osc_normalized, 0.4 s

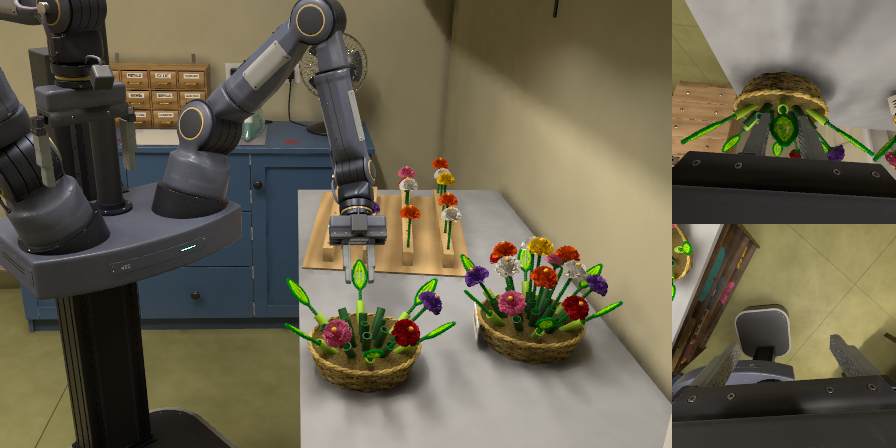R 388 -216 1204, 0 0 -100, 0 -100 0, 110. L 482 251 914, 54 -45 -71, 64 77 0, 32. Base. Camera 1311 -614 1512, -67 64 -38, 69 73 2

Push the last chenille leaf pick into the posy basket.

[0.004, -0.002, -0.002, 0.000, 0.000, 0.000, -1.00, -0.032, 0.026, -0.014, -0.092, -0.098, -0.014, 0.14, 0.000, 0.000, 0.000]
